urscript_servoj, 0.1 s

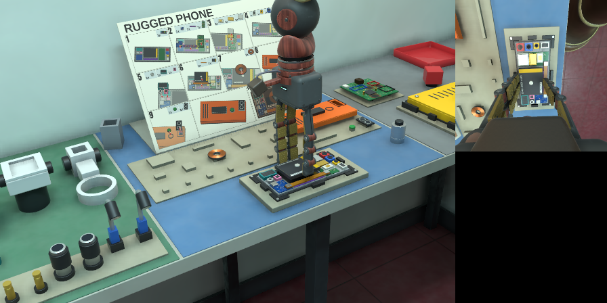R joints -45 31 27 101 3 22 125, 387 368 45, -4 0 -100, -99 -12 4, 56. Torso joints 256. Camera -375 778 545, 83 -29 -48, -36 -93 -6
servoj([-0.7876, 0.5435, 0.4749, 1.7560, 0.0604, 0.3917, 2.1821])
rq_move(148)
set_torso([0.256])

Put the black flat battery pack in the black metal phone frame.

servoj([-0.7899, 0.5493, 0.4756, 1.7515, 0.0607, 0.3898, 2.1839])
rq_move(150)
